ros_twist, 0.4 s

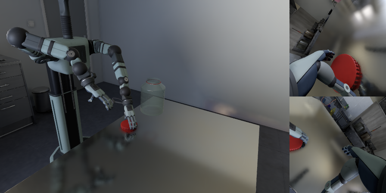R 578 -242 1009, 1 0 -100, 100 6 1, 81, tips 13 -31 89, 18 110 89, 3 110 91, -11 111 88. L 609 -51 816, 2 -2 -100, -82 58 -3, 81, tips 12 26 94, 17 -104 95, 3 -103 97, -11 -102 95. Camera 1171 -786 1410, -48 78 -40, 84 54 3

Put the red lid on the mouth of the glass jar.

right_twist: {linear: {x: 0.000, y: 0.000, z: 0.000}, angular: {x: 0.00, y: 0.00, z: 0.00}}
right_gripper: {position: 0.081}
right_thumb: {thumb_x: 0.000, thumb_y: 0.000, thumb_z: 0.000}
right_index: {index_x: 0.000, index_y: 0.000, index_z: 0.000}
right_middle: {middle_x: 0.000, middle_y: 0.000, middle_z: 0.000}
right_ring: {ring_x: 0.000, ring_y: 0.000, ring_z: 0.000}
left_twist: {linear: {x: 0.001, y: -0.001, z: -0.017}, angular: {x: 0.00, y: 0.00, z: 0.00}}
left_gripper: {position: 0.081}
left_thumb: {thumb_x: 0.000, thumb_y: -0.013, thumb_z: 0.007}
left_index: {index_x: -0.001, index_y: 0.018, index_z: 0.010}
left_middle: {middle_x: 0.000, middle_y: 0.017, middle_z: 0.010}
left_ring: {ring_x: 0.000, ring_y: 0.018, ring_z: 0.009}
